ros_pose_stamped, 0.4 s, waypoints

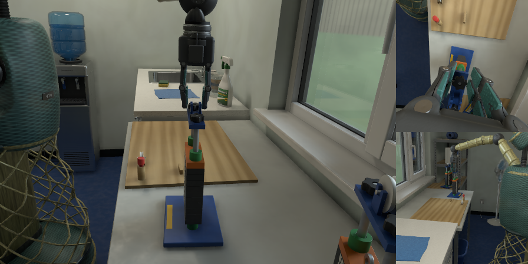R 881 -284 315, 1 -1 -100, 97 25 1, 34. Base. Camera 1065 -972 494, -23 91 -35, 97 26 4
pose: {position: {x: 0.8811, y: -0.2845, z: 0.3145}, orientation: {x: 0.613, y: 0.790, z: 0.000, w: 0.005}}
gripper: {position: 0.0342}
base: {forward: 0.0000, left: 0.0000, turn_left: 0.000}

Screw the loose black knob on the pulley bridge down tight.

pose: {position: {x: 0.8698, y: -0.2926, z: 0.3138}, orientation: {x: 0.208, y: 0.978, z: -0.001, w: 0.003}}
gripper: {position: 0.0232}
base: {forward: 0.0000, left: 0.0000, turn_left: -0.001}
